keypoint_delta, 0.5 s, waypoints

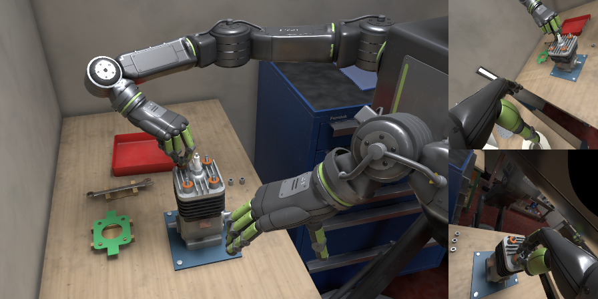R -95 501 686, 21 97 -8, 92 -22 -33, 4, tips 15 37 124, 24 57 125, 6 55 125, -10 43 55, -22 42 51. L 75 430 383, 0 100 0, 96 0 -28, 96, tips 15 12 123, 21 -106 124, 4 -106 125, -13 -107 122, -28 -104 102. Base. Camera 706, 0 57 82, 100 0 0

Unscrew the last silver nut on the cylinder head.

R504499505488503499501498480t501495499i500506500m500505500r500500500l500500500 L500500499 B500500500
